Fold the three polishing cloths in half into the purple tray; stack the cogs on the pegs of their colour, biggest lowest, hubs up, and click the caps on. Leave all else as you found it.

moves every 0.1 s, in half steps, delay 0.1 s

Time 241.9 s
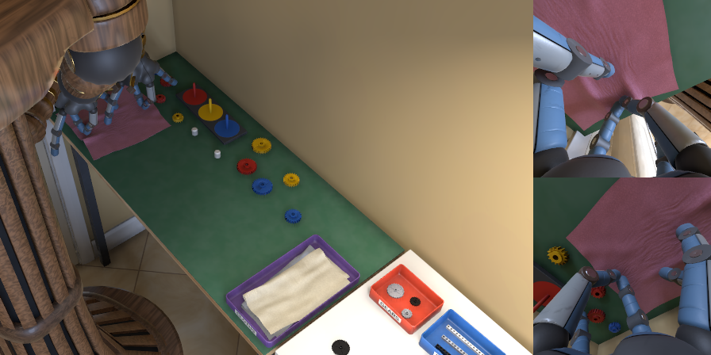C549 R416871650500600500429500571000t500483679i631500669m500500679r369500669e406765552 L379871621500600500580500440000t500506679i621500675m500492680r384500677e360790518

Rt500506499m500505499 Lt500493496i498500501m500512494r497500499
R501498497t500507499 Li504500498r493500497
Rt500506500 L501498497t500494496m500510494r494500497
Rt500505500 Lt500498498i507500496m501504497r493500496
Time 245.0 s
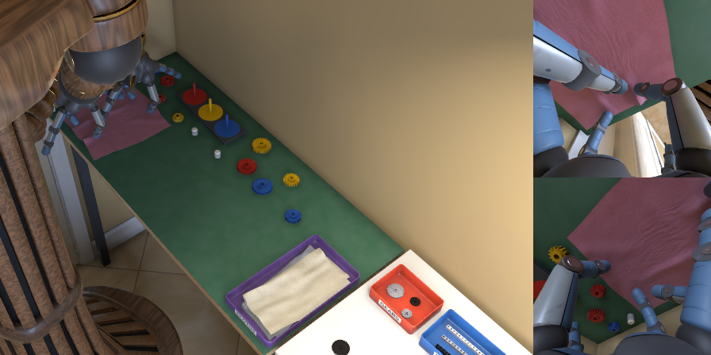C549 R416871650500600500429500570063t500459679i646500657m500542679r354500657e406765552 L379871622500600500580500439063t500542679i646500657m500459679r354500657e359791519

R501504497 L502504499
hold
hold
hold
R501500497
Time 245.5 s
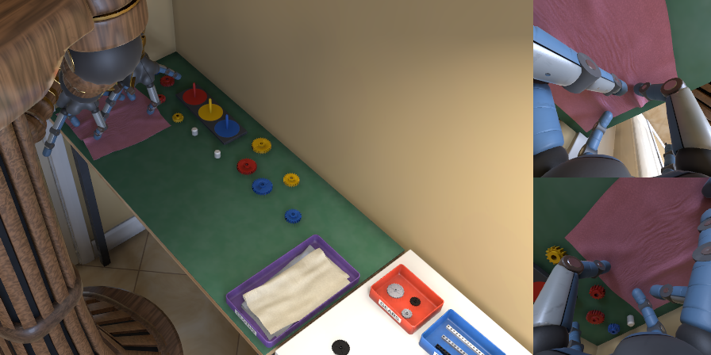C549 R416872650500600500429500570063t500459679i646500657m500542679r354500657e406765553 L379872622500600501580501439063t500542679i646500657m500459679r354500657e359791519

R501502497 L501502497
L501504497
R501500497 L501504497
R501502497 L499504498
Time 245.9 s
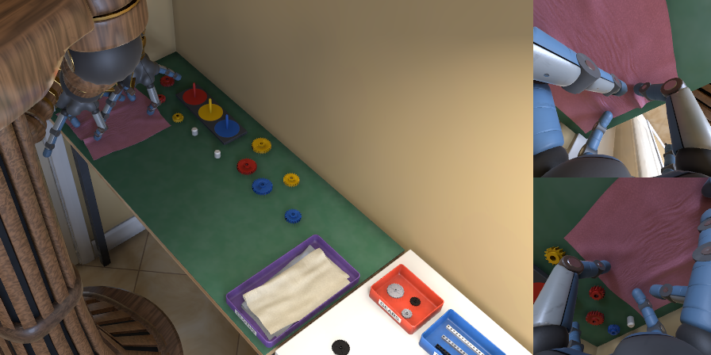C549 R416872650500600500429500570063t500459679i646500657m500542679r354500657e407765553 L380873622500600501580500439063t500542679i646500657m500459679r354500657e359791519

R501502497 L499504498
R501504497 Lm501499500
hold
L499502498
